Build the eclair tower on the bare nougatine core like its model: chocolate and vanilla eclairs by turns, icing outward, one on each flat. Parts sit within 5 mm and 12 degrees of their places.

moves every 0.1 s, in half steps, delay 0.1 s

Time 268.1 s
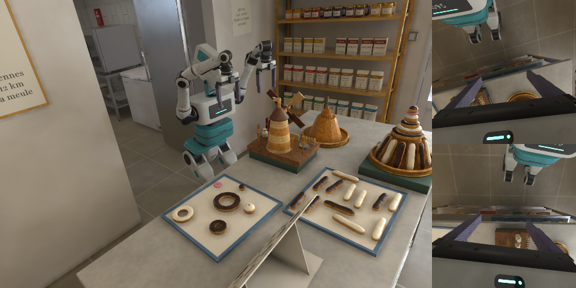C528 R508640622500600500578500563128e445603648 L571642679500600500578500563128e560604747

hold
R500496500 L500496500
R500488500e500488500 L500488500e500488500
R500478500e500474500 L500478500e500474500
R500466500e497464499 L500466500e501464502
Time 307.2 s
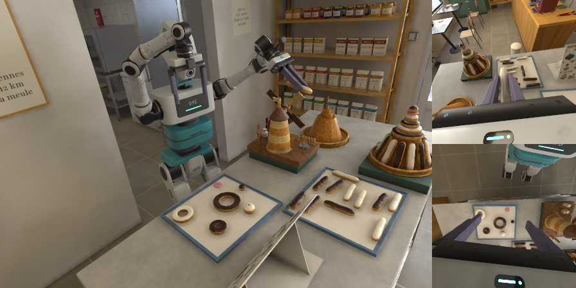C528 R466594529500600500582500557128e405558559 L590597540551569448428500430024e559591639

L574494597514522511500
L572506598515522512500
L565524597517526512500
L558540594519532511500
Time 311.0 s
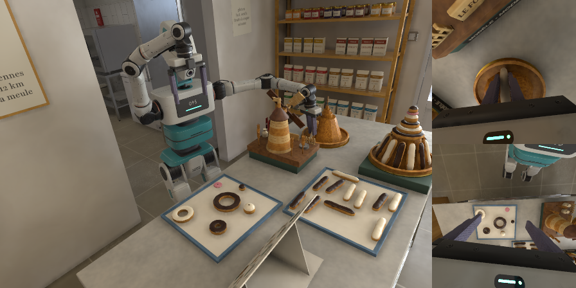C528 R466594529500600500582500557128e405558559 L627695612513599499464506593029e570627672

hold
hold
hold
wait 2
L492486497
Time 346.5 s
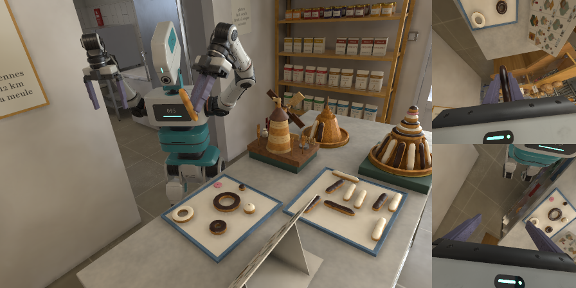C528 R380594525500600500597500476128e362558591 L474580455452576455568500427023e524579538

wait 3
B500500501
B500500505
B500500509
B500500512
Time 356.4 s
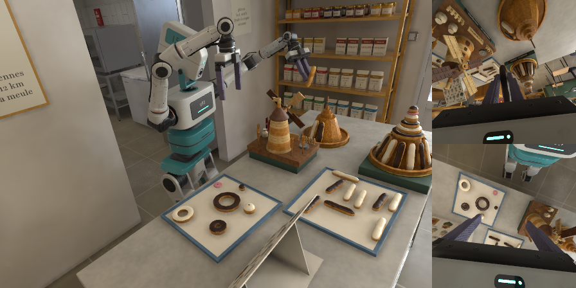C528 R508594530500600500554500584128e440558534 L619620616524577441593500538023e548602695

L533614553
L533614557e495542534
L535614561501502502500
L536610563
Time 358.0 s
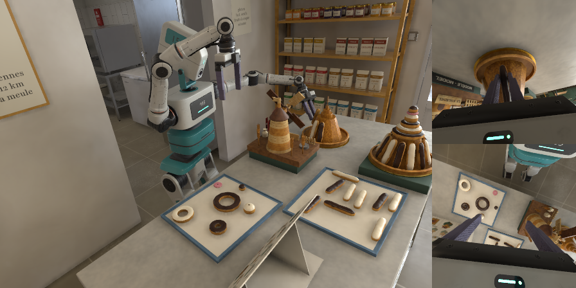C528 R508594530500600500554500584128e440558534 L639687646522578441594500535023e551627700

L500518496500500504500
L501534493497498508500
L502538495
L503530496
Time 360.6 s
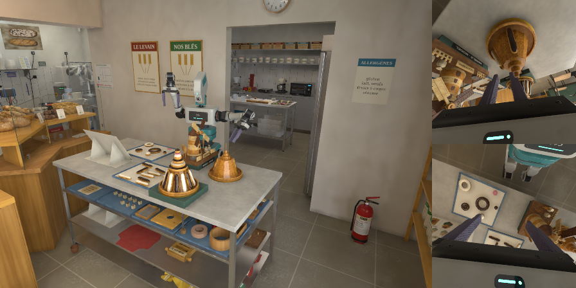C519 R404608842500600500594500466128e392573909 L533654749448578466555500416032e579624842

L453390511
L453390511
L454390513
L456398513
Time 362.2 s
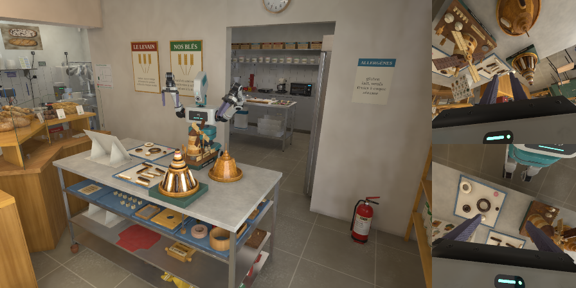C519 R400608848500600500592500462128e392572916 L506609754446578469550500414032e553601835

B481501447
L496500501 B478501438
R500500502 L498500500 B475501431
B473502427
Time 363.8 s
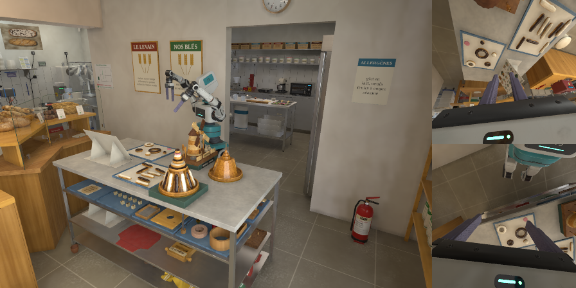C519 R386608930500600500553500415128e419572990 L418609792437578506491500400032e503601830

L494502501 B520499464
B527498451
R497502503 B532498441
L496500501 B537498434
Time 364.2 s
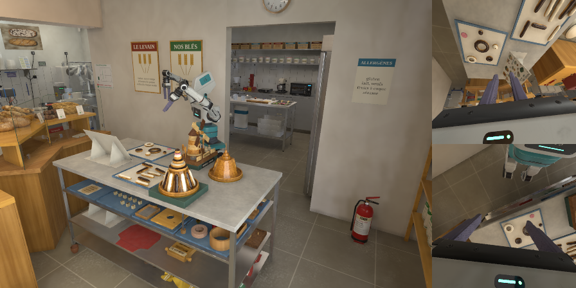C519 R374608940500600500541500409128e415572995 L386609799439578515477500403032e476601825

B539498429
B541497426
L499500502 B541497426
R501500504 B539497429
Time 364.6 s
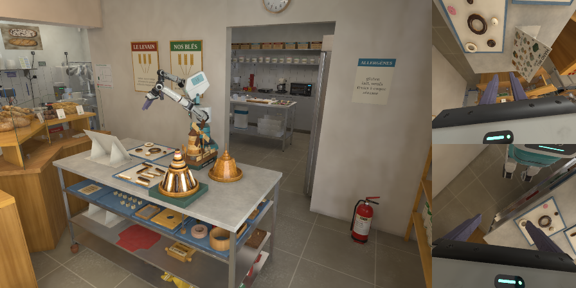C519 R358608958500600500519500402128e410572999 L338609819444578528456500410032e432601825

R500500502 B535498435
B531498443
B526499453
L503498497 B519499465
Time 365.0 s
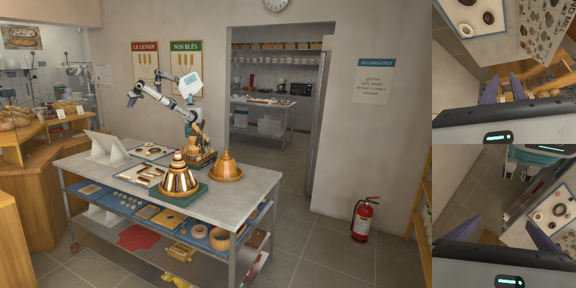C519 R348608976500600500502500400128e407572999 L305609843450578537441500419032e398601831

R501500498 B511500479
hold
R505498495 L505498495
hold
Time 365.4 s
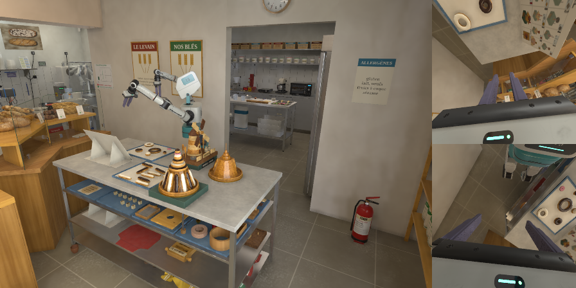C519 R347608980500600500498500400128e407572999 L299609848451578539438500421032e391601833

hold
R497500503
hold
hold
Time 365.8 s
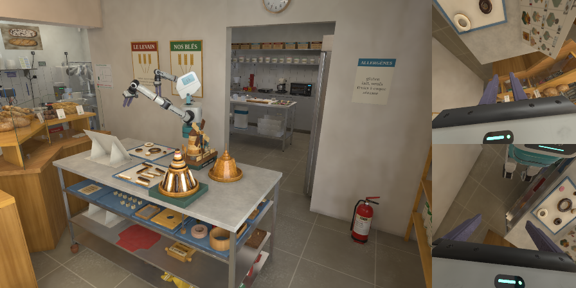C519 R347608980500600500498500400128e407572999 L299609847451578539438500421032e391601833

L503504497500500500506
L512518483497500495500
L525538465491500490500
L537558448488498484500
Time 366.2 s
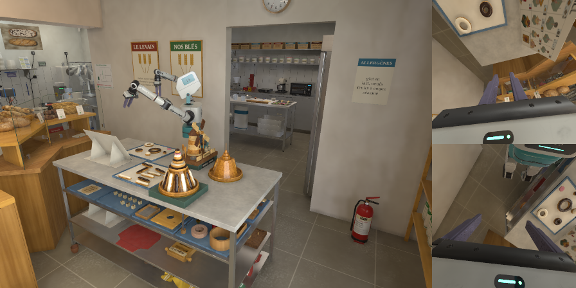C519 R347608980500600500498500400128e407572999 L301613844454581537438500421038e393603831

L548570433485498479500
L554580423482500478500
L557586420482500476500
L561588420481498474500
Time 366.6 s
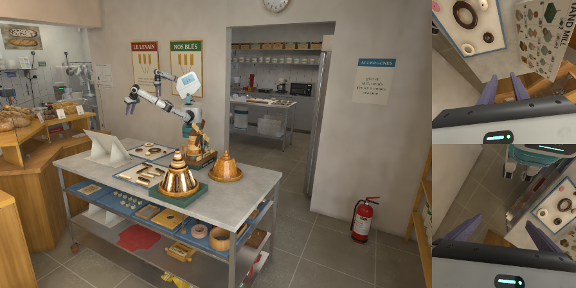C519 R347608980500600500498500400128e407572999 L312630828467591525439500421038e398608823

L560588418479498474500
L558588418479498474500
L559586420481498474500
L556586419481498474500
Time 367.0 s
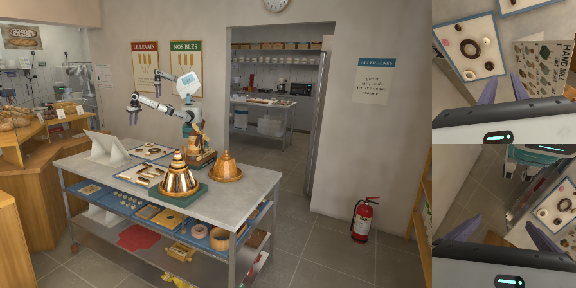C519 R347608980500600500498500400128e407572999 L325649810485598511440500420038e402615817

L558586418481498474500
L558584418481498474500
L558584418481498474500e507520488
L558584418479498474500
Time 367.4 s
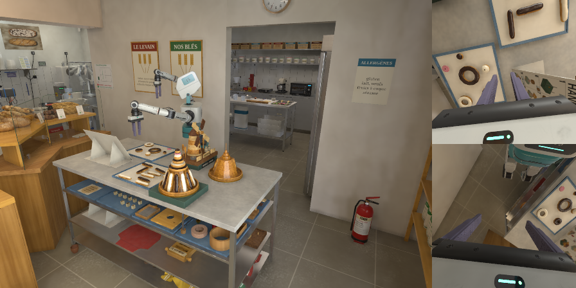C519 R347608980500600500498500400128e407572999 L338668792505600497441501419038e405620814

L558580416479500474500
L558580418481500474500
L558580418481498474500
L560580418479498474500
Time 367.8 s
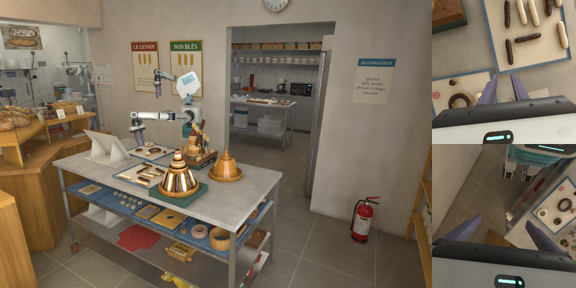C519 R347608980500600500498500400128e407572999 L351686774525595483442501418038e404626812

L557578422482500476500
L552574434485500481500
L545568446488500484500e495540497
L534556463492500492500e502536493
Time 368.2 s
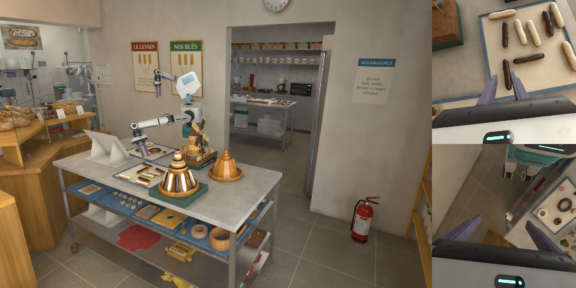C519 R347608980500600500498500400128e407572999 L363702759539588473442500418038e402634812

L523542476497500497500
L512522489498500499500
L503506497
hold
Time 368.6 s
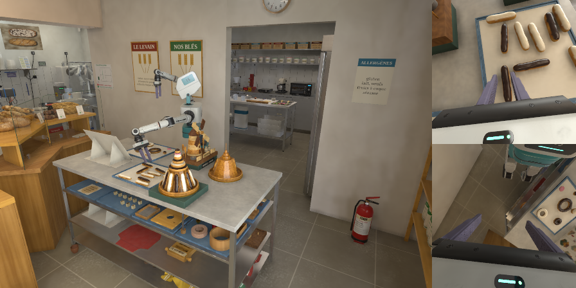C519 R347608980500600500498500400128e407572999 L366708756541586471443500418038e403637811

hold
hold
L501518496
L504534491500502502496
L506536490
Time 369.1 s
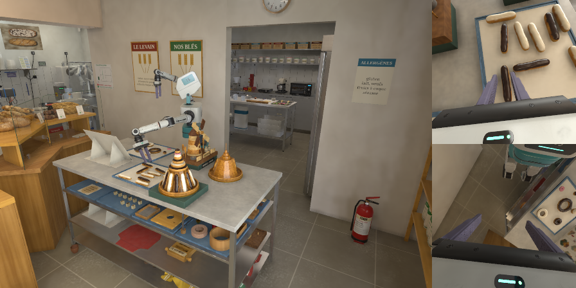C519 R347608980500600500498500400128e407572999 L366711755541586471442500418038e402638811

L505530495
L502520500
L500510500
L500506500500500500496
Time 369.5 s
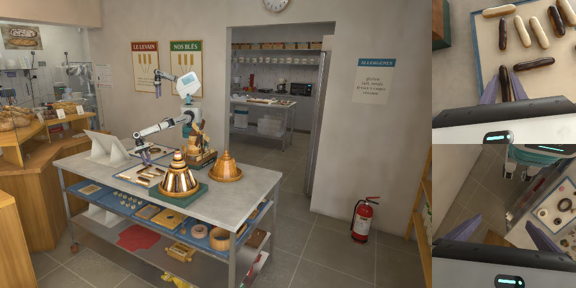C519 R347608980500600500498500400128e407572999 L367716754540587471442500419034e402640811

L500504500
L500502500500500500496
hold
L500500500500500500496
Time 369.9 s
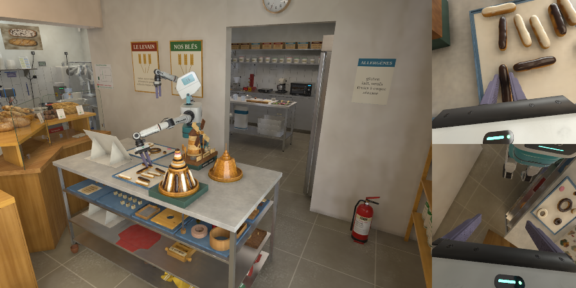C519 R347608980500600500498500400128e407572999 L367717754540587471442500419027e402640811

hold
L500496500500500500496
L500482500
L500464502502502500496
L495446514501506498500
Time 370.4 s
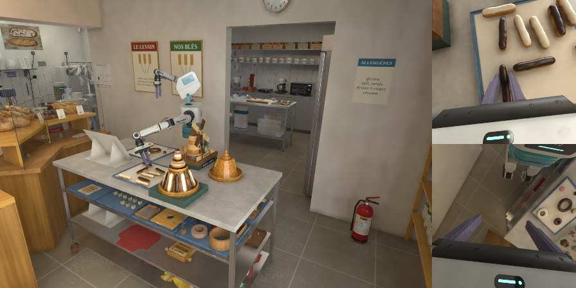C519 R347608980500600500498500400128e407572999 L367714754540587471442500419025e403639811

L489436531500510498500
L480438562500520498496
L470444589500528498500
L466452605500534500500
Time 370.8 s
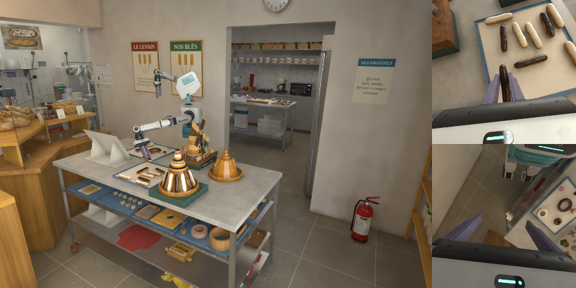C519 R347608980500600500498500400128e407572999 L364701764537586466432500426024e411635808

L465456609500538500500
L466460613501540498500
L464460616501542498500e489476507
L465462618501544498500e485476508
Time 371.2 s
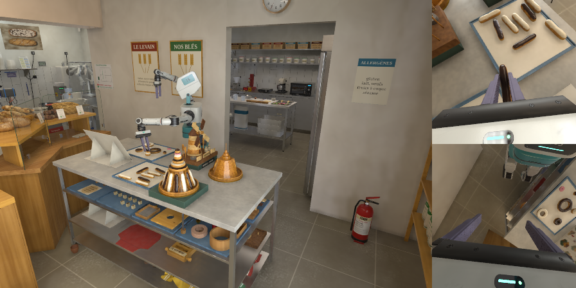C519 R347608980500600500498500400128e407572999 L356692788525586456414499449024e413632808

L467464619501546498500e476476512
L469466621501550498500
L471466620504552499500
L475464619504556499500
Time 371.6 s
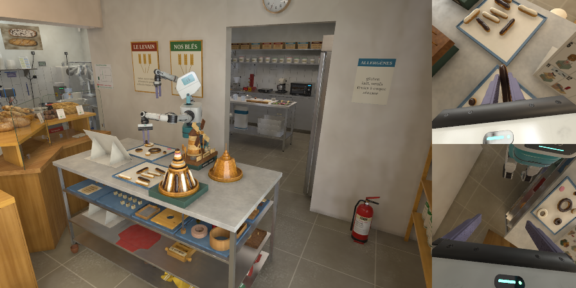C519 R347608980500600500498500400128e407572999 L349683813508586449401499484024e408627810

L479466618504560499500
L483466617506562499500e479468517
L486468614505564497500e480466519
L492468613505566497500e484468518
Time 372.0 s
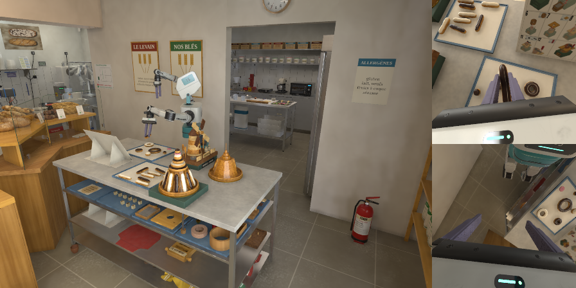C519 R347608980500600500498500400128e407572999 L345675838485587452404499528024e403620814

L498468612507568496500
L501468609507568494500
L505470608506570492500
L510470609508570492500
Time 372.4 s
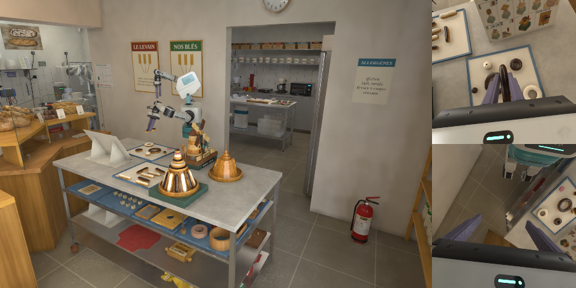C519 R347608980500600500498500400128e407572999 L345668861467588467429500571024e401615818

L512470608508568490500e490474517
L514470610507568486500
L515468612506568484500
L517468611506566482500
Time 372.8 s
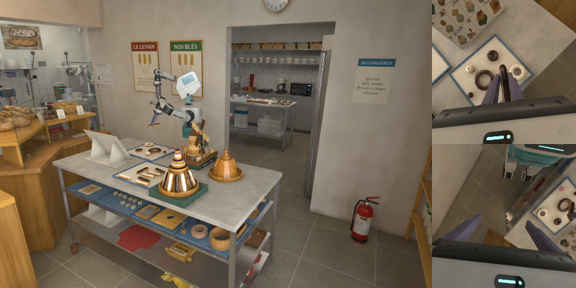C519 R347608980500600500498500400128e407572999 L348661884463592489473501596024e397610823

L517466611504564481500
L516468607502558481500e455468560
L514470600500550482500
L511474582498540484500
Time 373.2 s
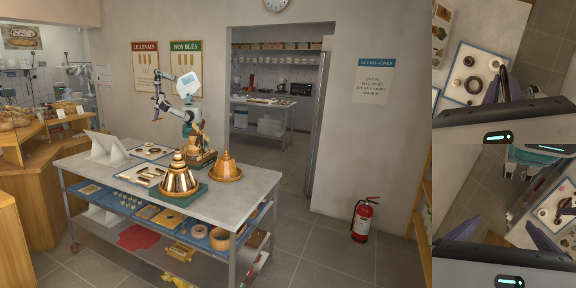C519 R347608980500600500498500400128e407572999 L352654908475597504519501598024e387603836

L508482560497530488500
L504492532499516494500
hold
L500498500502500500500
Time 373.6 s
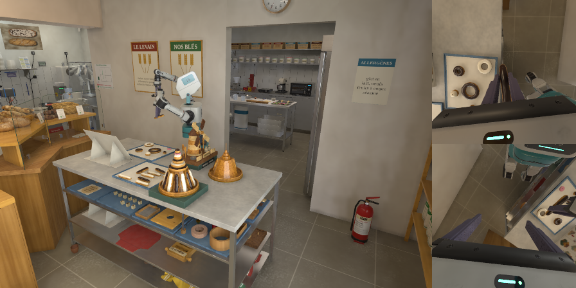C519 R347608980500600500498500400128e407572999 L353651919484598506537500593024e382601843

hold
B499500501
B497500510
B493500527
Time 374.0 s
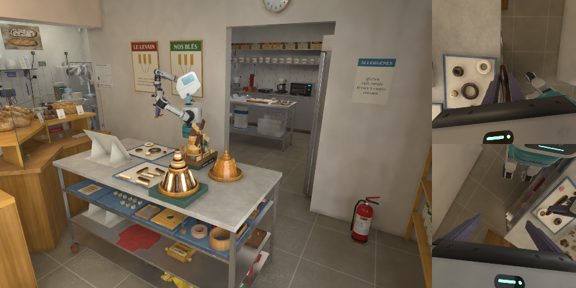C519 R347608979500600500498500400128e407572999 L354650918484598507536500593024e384601842

L501500496 B488499544
R503498495 B485499556
B484499560
R500500498 B485500557
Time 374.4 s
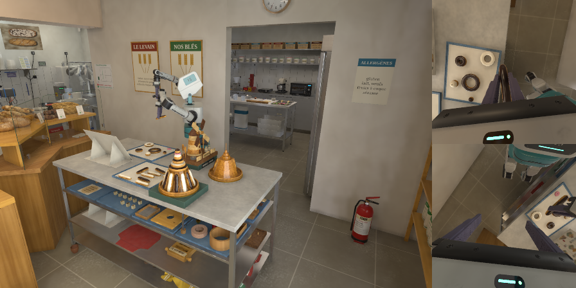C519 R348608965500600500512500401128e402572999 L363651905483598505523499597024e406602833

L500500500 B487500547
B491500531
R499500504 L499500502 B496499514
B500499508
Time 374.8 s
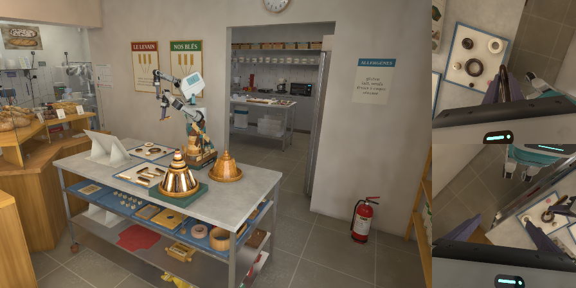C519 R351608952500600500525501403128e400572999 L374650894482598503511499599024e422602829

B501500514
B500500527
B499500539
R503500497 B498500550
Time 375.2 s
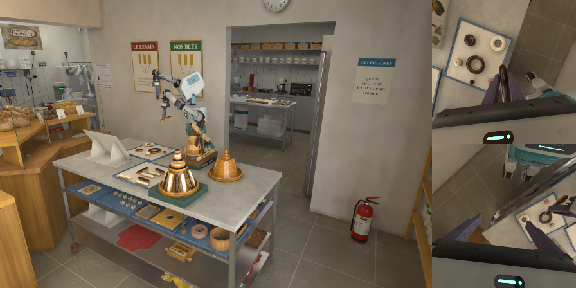C519 R350608946500600500530500405128e396572995 L376651890483598501505500600024e430602827

B498500559
R500500498 L501500498 B498500566
B498500571
B498500575
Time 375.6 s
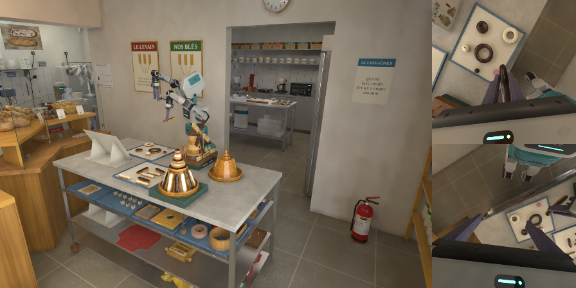C519 R352608926500600500547500412128e388572981 L388651875483598498486500599024e454602824

B498500577
B498500577
B498500576
B499500573
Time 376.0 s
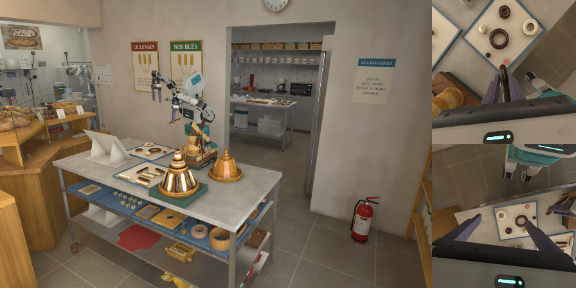C519 R360608901500600500566500425128e381572963 L406651861483598494464499593024e483602826

B499500568
R500500500 L498500500500500498500 B498500561
B498500552
B499500543
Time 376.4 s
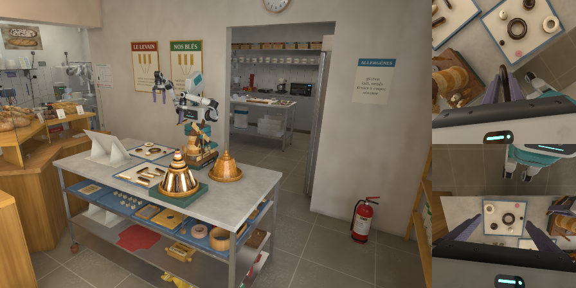C519 R371608882500600500580500440128e380572948 L424651852485599491446500584024e504602832

B500500532
R498500500 B500500521
B500500510
R497500503 L499498502 B500500507
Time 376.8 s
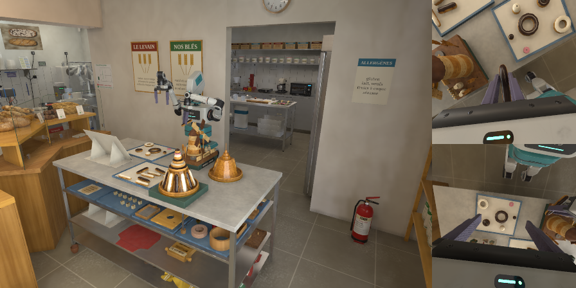C519 R377608875500600500585500447128e379572943 L433651849486599490439500579024e512602835

B501500514
B502500526
R503500497 B503500538
B504500549
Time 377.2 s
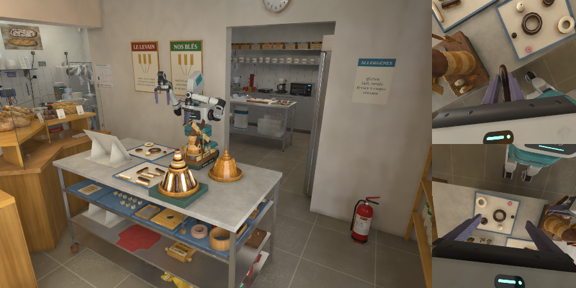C519 R380608870500600500588500452128e379572936 L437650847487599489434500575024e519601839

L502500500 B505500559
B505500566
B506500571
R502500500 L502500500 B506501575
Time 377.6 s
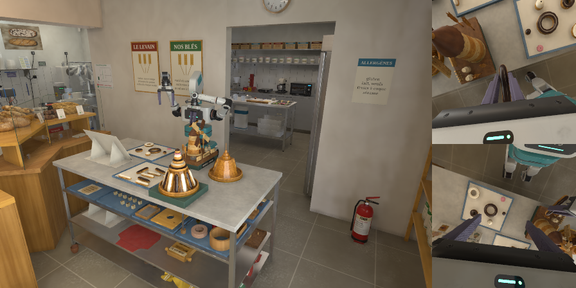C519 R394608854500600500595500469128e381572918 L455651842489599487422500562024e538601850

B506501577
B506500576
B506500574
B506500570
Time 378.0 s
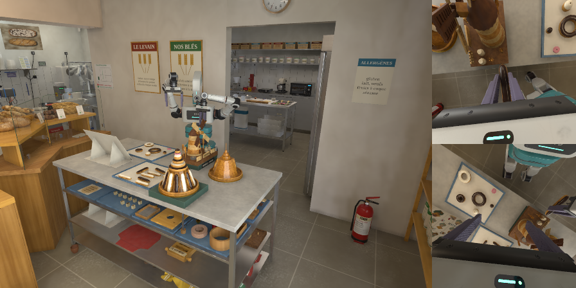C519 R416608838500600500600500492128e388572898 L478651841492599485409500542024e556602867

B506500563
B505500555
L498500500 B504501546
B503501535
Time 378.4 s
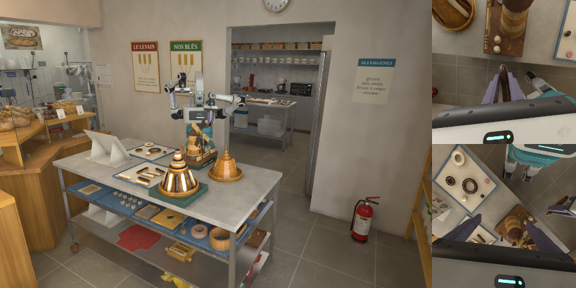C519 R435608829500600500599500510128e396572883 L495651843495599483403500525024e567602882

R498500500 B502500523
B500500511
R494500501 L496500499
hold
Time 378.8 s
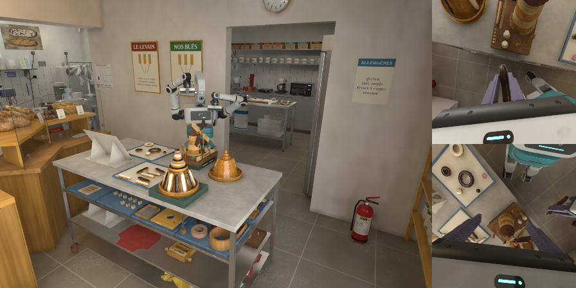C519 R442608827500600500599500516128e399572881 L501651845497599483402500519024e569601887

hold
R501500498
hold
hold
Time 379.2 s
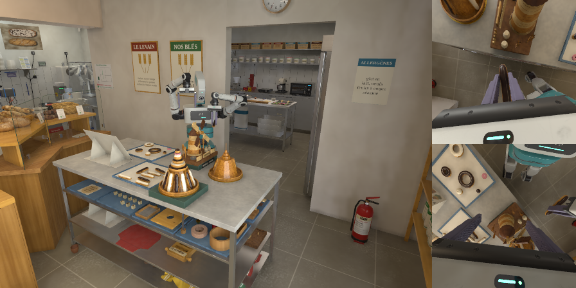C519 R441608827500600500599500516128e398572881 L500651845497599483402500519024e569601887

L505508497502512500500
L513518493506528499500
L520528487508540498500
L525534484509550496500
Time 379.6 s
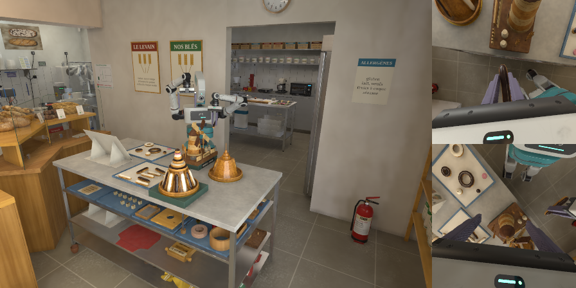C519 R441608827500600500599500516128e399572881 L502653844495599487405500533024e571606885

L528538479511558493500
L531540476510562491500
L534540471510564489500
L538540468510564489500
